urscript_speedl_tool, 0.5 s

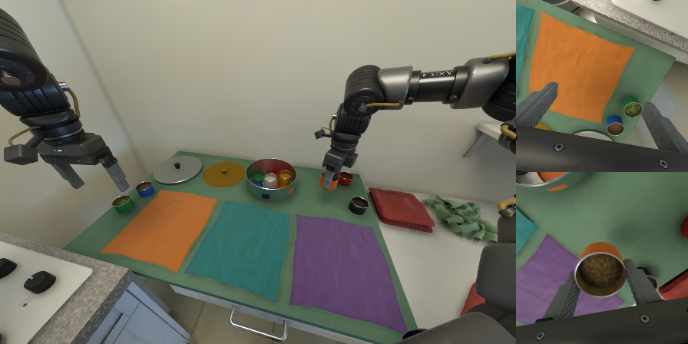R 243 367 438, 0 100 0, 69 0 73, 56. L -381 274 312, 0 100 0, -100 0 9, 110. Base. Head -14 37. Camera 1334, 0 61 80, 100 0 0

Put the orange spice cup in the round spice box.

speedl(in_tool([0.133, -0.038, -0.002, 0.00, 0.00, 0.00]), a=5) # right
rq_move(131) # right
speedl(in_tool([0.000, 0.000, 0.000, 0.00, 0.00, 0.00]), a=5) # left
rq_move(0) # left
set_base([0.000, 0.000, 0.000])
set_head([0.00, 0.00])
